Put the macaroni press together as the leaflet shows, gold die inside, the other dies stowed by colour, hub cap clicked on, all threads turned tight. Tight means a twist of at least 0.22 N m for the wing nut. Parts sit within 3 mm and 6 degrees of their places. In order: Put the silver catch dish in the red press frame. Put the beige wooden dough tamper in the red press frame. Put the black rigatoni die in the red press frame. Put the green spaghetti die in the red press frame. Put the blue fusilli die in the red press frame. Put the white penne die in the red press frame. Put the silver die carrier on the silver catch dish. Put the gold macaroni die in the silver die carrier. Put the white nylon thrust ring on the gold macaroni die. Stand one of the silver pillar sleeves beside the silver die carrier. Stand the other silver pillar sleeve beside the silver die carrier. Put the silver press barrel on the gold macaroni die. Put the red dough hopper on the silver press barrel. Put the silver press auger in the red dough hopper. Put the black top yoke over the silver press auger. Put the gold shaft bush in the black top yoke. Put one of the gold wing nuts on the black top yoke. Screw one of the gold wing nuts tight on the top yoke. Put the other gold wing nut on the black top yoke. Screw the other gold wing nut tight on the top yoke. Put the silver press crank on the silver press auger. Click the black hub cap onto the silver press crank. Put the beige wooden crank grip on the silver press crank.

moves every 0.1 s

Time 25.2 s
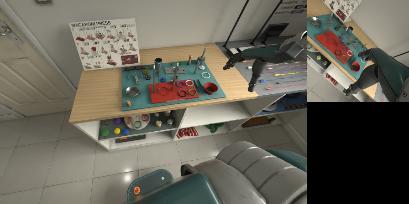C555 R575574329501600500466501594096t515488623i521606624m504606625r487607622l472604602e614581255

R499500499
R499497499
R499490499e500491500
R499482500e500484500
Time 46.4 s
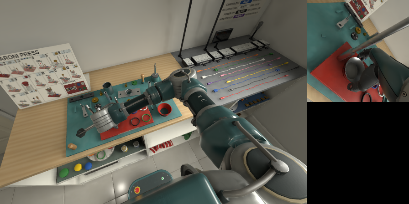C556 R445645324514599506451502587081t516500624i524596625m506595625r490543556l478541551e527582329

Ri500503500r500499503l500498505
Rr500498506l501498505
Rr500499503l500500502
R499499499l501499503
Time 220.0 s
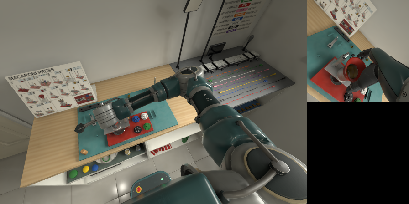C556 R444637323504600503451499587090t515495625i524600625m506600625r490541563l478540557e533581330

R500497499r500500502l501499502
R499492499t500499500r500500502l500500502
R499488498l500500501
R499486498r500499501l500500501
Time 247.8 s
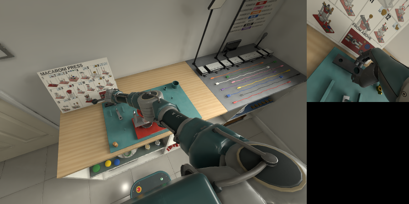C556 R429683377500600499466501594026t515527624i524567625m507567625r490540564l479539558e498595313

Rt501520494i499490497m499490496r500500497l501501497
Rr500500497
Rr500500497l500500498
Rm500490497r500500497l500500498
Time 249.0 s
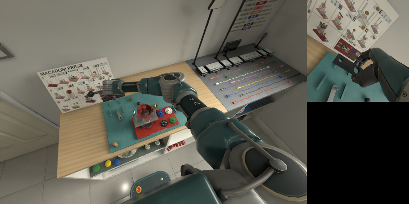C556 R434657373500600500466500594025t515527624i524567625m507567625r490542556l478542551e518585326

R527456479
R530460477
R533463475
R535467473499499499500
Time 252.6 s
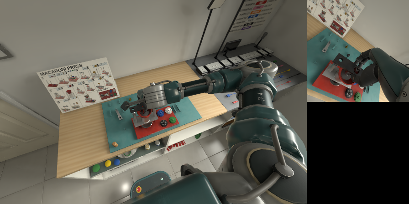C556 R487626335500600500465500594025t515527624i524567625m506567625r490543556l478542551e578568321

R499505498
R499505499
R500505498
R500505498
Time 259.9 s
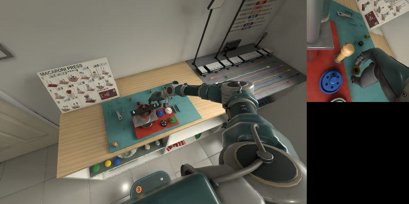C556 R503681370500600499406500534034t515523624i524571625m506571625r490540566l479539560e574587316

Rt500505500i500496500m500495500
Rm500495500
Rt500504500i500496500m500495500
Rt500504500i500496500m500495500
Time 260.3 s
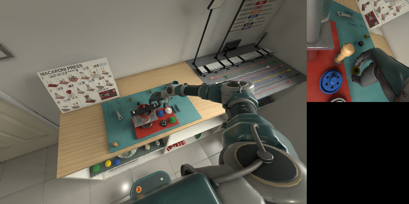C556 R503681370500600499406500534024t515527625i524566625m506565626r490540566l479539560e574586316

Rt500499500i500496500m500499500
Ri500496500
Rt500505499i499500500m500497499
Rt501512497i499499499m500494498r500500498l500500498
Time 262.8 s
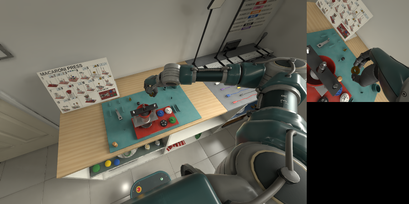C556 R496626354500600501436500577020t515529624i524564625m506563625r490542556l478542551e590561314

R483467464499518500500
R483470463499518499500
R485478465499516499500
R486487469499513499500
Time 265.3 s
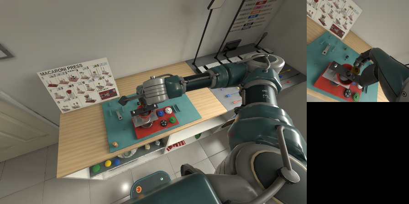C556 R487619334498600499465500594020t515529624i524564625m506563625r490542556l478542551e579563322

R500504499e502499499
R499504498e501501499
R499505498e501502499
R499505498
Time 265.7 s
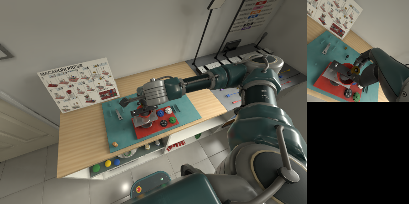C556 R487621334499600499465500594020t515529624i524564625m506563625r490542556l478542551e578564322

R499505499
R499504499
R499504498t500513497i499493498
R500505498
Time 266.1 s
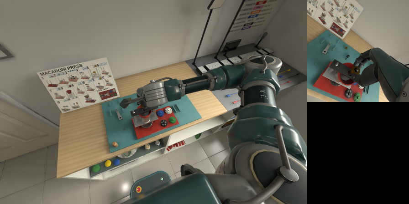C556 R487623334498600499465500594020t515529624i524564625m506563625r490542556l478542551e578565322

R500505498
R500504499
R499504499
R499504498
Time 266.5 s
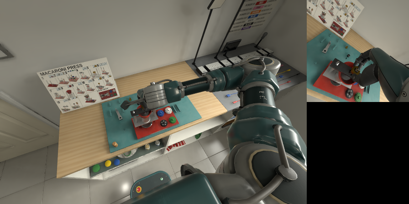C556 R487625335499600499465500594020t515529624i524564625m506563625r490542556l478542551e578566322

R499504498
R499504498
R499504498
R500504498
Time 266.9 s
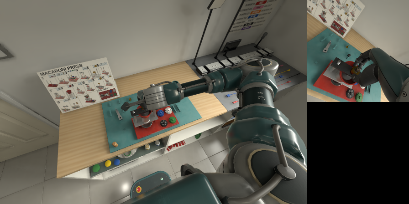C556 R487627334499600499465500594020t515529624i524564625m506563625r490542556l478542551e578567322

R500504498
R500504499
R499505499
R499505498
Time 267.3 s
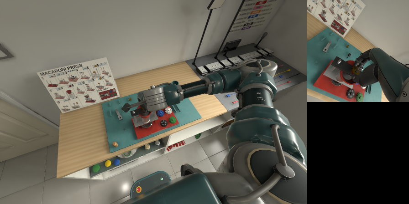C556 R487629334498600499465500594020t515529624i524564625m506563625r490542556l478542551e578568321

R499505498
R500504499
R500504499
R500504499
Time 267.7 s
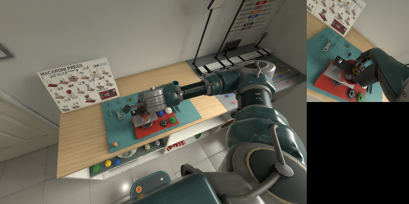C556 R487631335498600500465500594020t515528624i524563625m506563625r490542556l478542551e578569321

R500503498
R500499498t501515496m500495499
hold
hold
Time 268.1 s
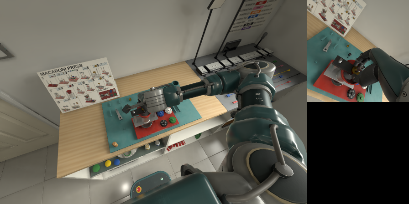C556 R487631335499600500465500594020t515528624i524563625m506563625r490542556l478542551e578569321

hold
hold
hold
Rt501509498i499496499m500496499
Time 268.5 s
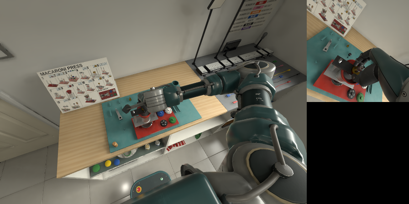C556 R487631334499600500465500594020t515528624i524563625m506563625r490542556l478542551e578569321

Rt500502500i500499500m500499500
Rt500499500i500501500m500501500
Rt500499500i500501500m500502500
Rt500499500i500502500m500503500
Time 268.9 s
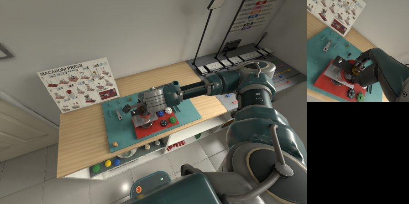C556 R487631334499600500465500594024t515526625i524565625m506564625r490542556l478542551e578569321

Rt500498500i500503500m500503500
Rt500494500i500507500m500508501r500499502l500499501
Rm500509501r500498506l501498505
Rm500508500r500499505l500499503
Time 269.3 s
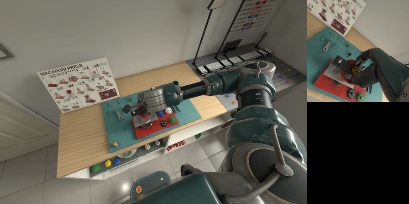C556 R487631334499600499465500594036t514521625i524572625m506573626r490541560l478540554e578569321

Rm500502500r500499503l501499505
Rm500499500r500500502l501499504
Rr500500502
Rr500500502l500500502
R499499498r500500502l500500501
Rr500500502
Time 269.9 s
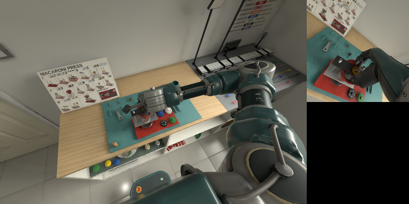C556 R487631334499600499465500594038t514520625i524572625m506573625r490540564l479539559e578569321

Rr500500502
R500497499
R500492499
R499488499
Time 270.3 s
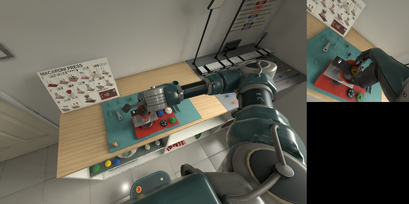C556 R487629334499600499465500594038t514520625i524572625m506573625r490540566l479539559e578568321

R499486498
R499487498
hold
hold
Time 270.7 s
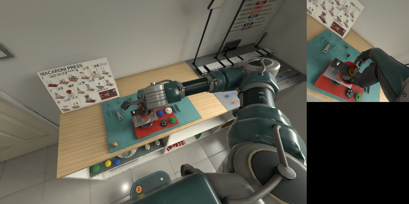C556 R487625334498600499465500594038t514520625i524572625m506573625r490540566l479539559e578566321

hold
Ri500501500
Rt500495501i499507502m500494497
Rt500485501i496518502m499479483
Rt500475500i494525500m499474466
Rt501474497i493524496m500481460
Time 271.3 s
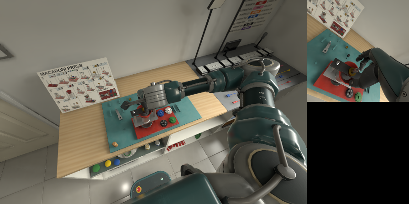C556 R487625334498600499465500594051t514505626i520591628m505552607r490540566l479539559e578566321

R499499499t501482497m501492469
Rm501497487
Rm501499494
Rm500500497
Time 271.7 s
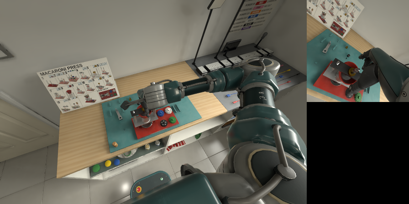C556 R487625334499600499465500594069t515488623i516601625m506543577r490540566l479539559e578566321

hold
Re504512495
R499499498e505524491
R499500498e505527490
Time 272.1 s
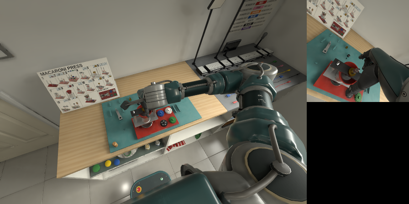C556 R487625334499600499465500594070t515488623i516601625m506544575r490540566l479539559e579571320

Re503528489
R498499499e502529488
Re501529487
Re500528487
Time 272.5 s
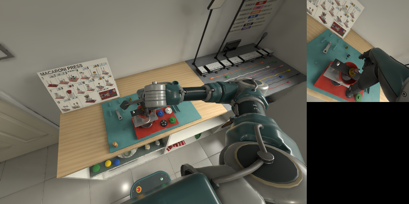C556 R487625334499600499465501594070t515488623i516601625m506544575r490540566l479539559e579584315

R499500499501500500500e499529485
Re497530484
R498499498e495530484
Re493530483
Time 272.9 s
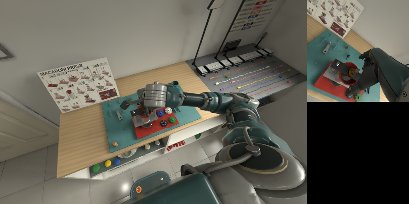C556 R487625334499600499466500594070t515488623i516601625m506544575r490540566l479539559e577596309

R498499499501500500500e491531480
Re493525483
hold
hold
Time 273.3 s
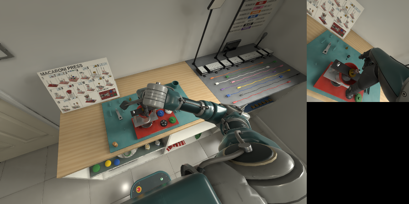C556 R487625334498600499466500594070t515488623i516601625m506544575r490540566l479539559e574606303

hold
hold
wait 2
R504496506500499500500t500505501i499500500
R509494515t499511501i499495500
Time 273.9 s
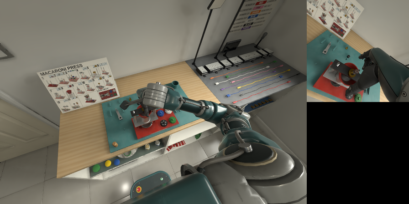C556 R488625336499600499465500594069t515489623i515601625m506544575r490540566l479539559e574605304

R517496527500498500500t500516501i500490500
R522499536500497500500t500514501i500489500
R525501542500497500500t500512500i500490500
R525504545501497500500t500513500i500489500
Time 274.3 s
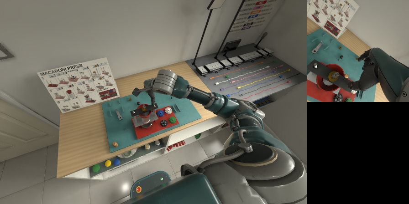C556 R496624350499600499462501592045t515507625i515588626m506544575r490540566l479539559e582598303

R520510546501497500500t500512500i500489500
R514517545501496500500t500511500i500489500
R507525544501496499500t500509500i500488500
R501531541501497499500t500508500i500492500
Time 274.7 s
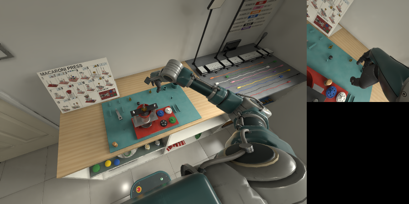C556 R503631370499600499456501590023t515521625i515574626m506544574r490540566l479539559e583596304

R495535538501497500500t500502500i500493500
R492537536501497500500t500504500
R489540533501497500500t500503499i500495499m500500499
R487541531501496500500t501509498i501491498m500500497r500500498l500500499
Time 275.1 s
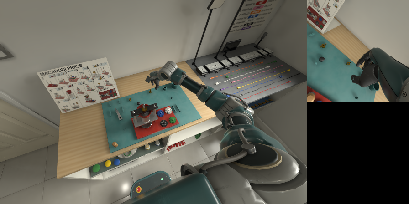C556 R502647386499600499452501588015t515526624i515567626m506544574r490540566l479539559e573601308

R486542530501496499500t500501500i499500500m501500500r500500501l500500501
R486541530501497499500m500500501
R486541528501497500500i499504501
R487540525501497500500
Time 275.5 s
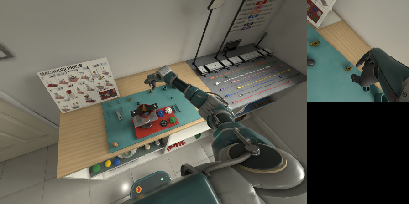C556 R497665399499600498448502585013t515527624i515566626m506544574r490540566l479539560e558604313

R490533517501498499500
R494524508501498499500
R497513501
hold
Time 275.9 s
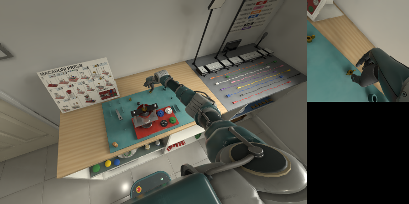C556 R495676404500600498445502584013t515527624i515567626m506544574r490540566l479539560e547604315

R498499498501500500500
hold
R498500498t500501500
R499506498
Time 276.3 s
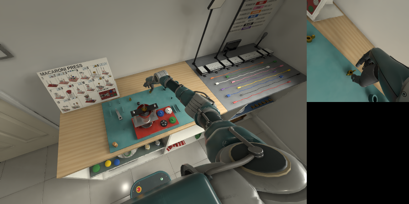C556 R494676404500600499445501584013t515527624i515567626m506544574r490540566l479539560e546605315

R499512497
R499516497
R500516498
R500511498
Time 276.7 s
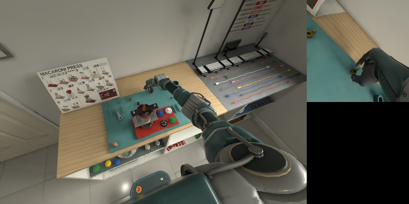C556 R494683404500600498445501584013t515528624i515567626m506544574r490540566l479539560e542606315

R499505498
R500501498
hold
hold
Rt500503500i500496500
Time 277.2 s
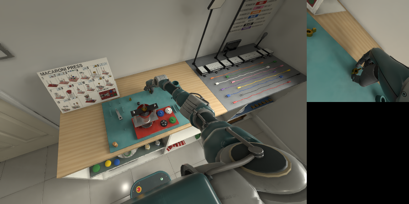C556 R494684404500600499445501584012t515528624i515566626m506544574r490540566l479539560e541606315

Rt500505500i501494500
Rt500505500i501493500
Rt500505500i501492499
Rt500505500i501491499
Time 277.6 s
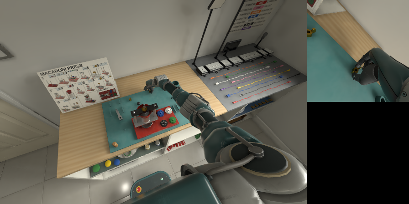C556 R494684404500600499445501584007t515532625i515564627m506544574r490540566l479539560e541606315

Rt500501499i501495498
Rt500506498i501491497m500500499r500500499l500500499
Rt501510497i502487496m500500497r500500497l500500497
Rt501513496i502487496l501500497
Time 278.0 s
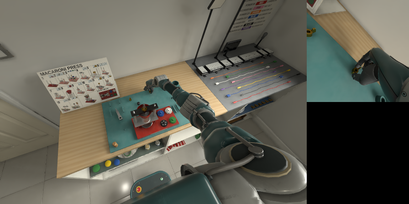C556 R494684404500600499445501584005t515533624i516561626m506544573r490540565l479539559e541606315

Ri502487496m500500497r500500497
Rm500500497r500500497l501501498
Ri502486496m500500497l500500498
Rm500500497r499500497l500500498
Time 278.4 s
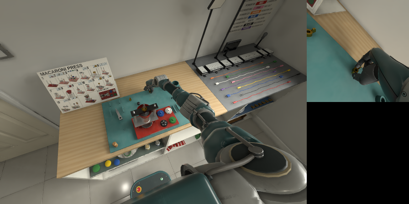C556 R494684404500600499445501584004t515534624i516561626m506544569r491540562l479540556e541606315

R500499497m500500497r499500497l500500498
R500492496
R499482492500501500500m500500497r500501497l500501498
R496470484500503500500
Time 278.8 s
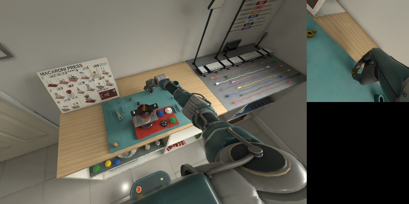C556 R494681403500600499446501584004t515533624i516561626m506544566r490540559l479540553e545606314

R493463475500505500500
R491461468500507500500m500501498r500501499l500501498e532501491
R490462463500507500500
R489465460499507500500
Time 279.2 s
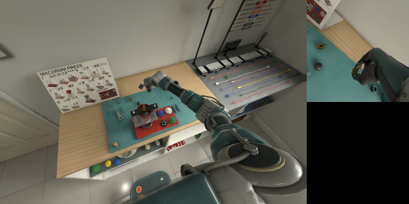C556 R491665391500600500454500589005t515533624i516561626m506545563r490542557l478542551e559607310

R489467459499507500500t502511497r500501499
R489468459499507500500
R489469458499507500500
R489469458499507500500
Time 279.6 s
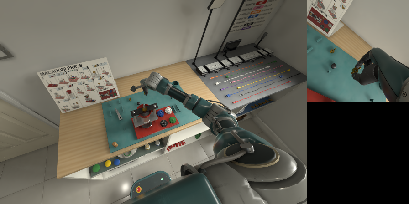C556 R487651375500600500464500593005t516533624i516560626m506545563r490542556l478542551e564609305

R488469457499507500500
R488469457499507499500
R488469458500507499500
R488469458500507500500
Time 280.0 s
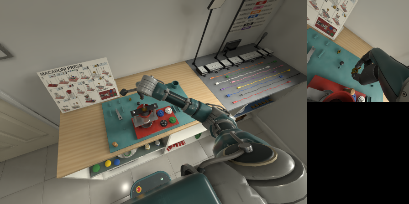C556 R482638358500600500474500597005t516533624i516560626m506545563r490542556l478542551e563611304

R488470457499507500500e484503504
R488471456499507499500
R487472457499507499500
R488480459499506499500
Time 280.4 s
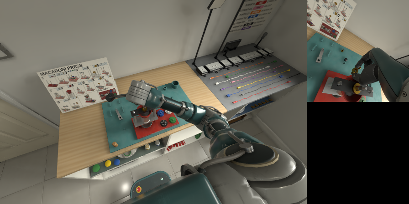C556 R477626340500600500485500599005t516533624i516560626m506545563r490542556l478542551e555614305

R489488464499505499500
R492500476
R495508487
R498508494500500500500
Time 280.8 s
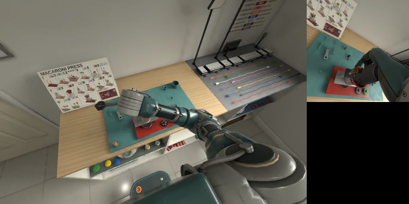C556 R475625330501600499489501599005t516533624i516560626m506545563r490542556l478542551e549617304

R499503497500500500500
hold
hold
R499500499
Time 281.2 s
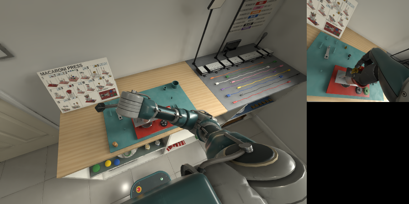C556 R474626329501600499489501599005t516533624i516560626m506545563r490542556l478542551e549617303

R500502499501498499500
R501504498502495499500
R501504498
R500504498
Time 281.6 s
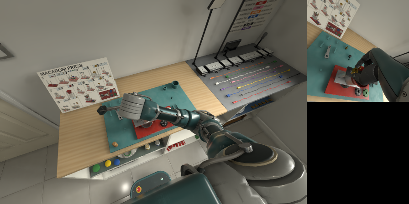C556 R475627329502600501485499599005t516533624i516560626m506545563r490542556l478542551e551617303

R499504499
R499505499
R499505499
R500505498
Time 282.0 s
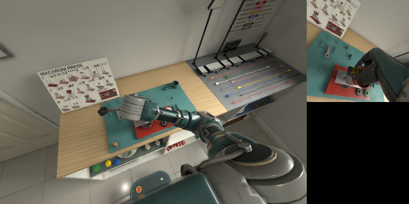C556 R475629329502600501485499599005t516533624i516560626m506545563r490542556l478542551e552617302

R500505498501500500500
R500504498t501513496i501488496
R499503498
hold
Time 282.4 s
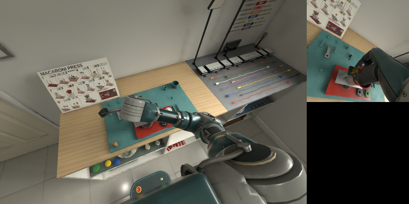C556 R475631330501600502485498599005t516534624i515561626m506545563r490542556l478542551e553618301

hold
R500500499
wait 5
Rt501506498i501494498
Rt499500500i500499500
R500500498t500499500i500501500
Rt500499500i500502500
Rt500498500
Rt500497500i499502500
